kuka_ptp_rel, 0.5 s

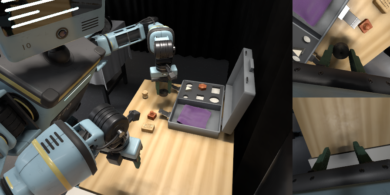R joints 143 52 -96 117 109 -83 -26, 456 -192 138, 0 19 -98, 100 1 0, 61. L joints 132 51 -89 118 98 -94 3, 457 219 98, -1 0 -100, -91 -42 1, 41. Torso joints 293. Base. Camera 661 -493 667, -30 72 -63, 94 33 -7

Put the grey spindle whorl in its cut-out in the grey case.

R: PTP_REL {A1 -0.09, A2 -0.01, A3 -0.05, A4 0.00, A5 -0.07, A6 0.06, A7 -0.01}
L: PTP_REL {A1 -1.17, A2 -7.12, A3 -1.32, A4 -26.24, A5 -2.54, A6 -0.07, A7 -10.10}
L: GRIP(35.7)
